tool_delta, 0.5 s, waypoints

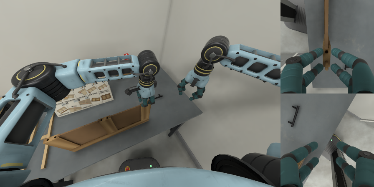R 239 368 296, 0 100 -1, 78 0 -63, 36, tips 19 -26 131, 19 26 131, -19 26 131, -19 -26 131. L 23 399 271, -1 100 2, -40 -2 92, 15, tips 19 16 131, 19 -15 131, -19 -16 131, -19 15 131. Base. Camera 667, 0 78 63, 100 0 0

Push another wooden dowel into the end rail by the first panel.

R499499500500500500501t500500500i500500500m500500500r500499500 L692547487500500500501t500500500i500499500m500501500r500500500 B500500500
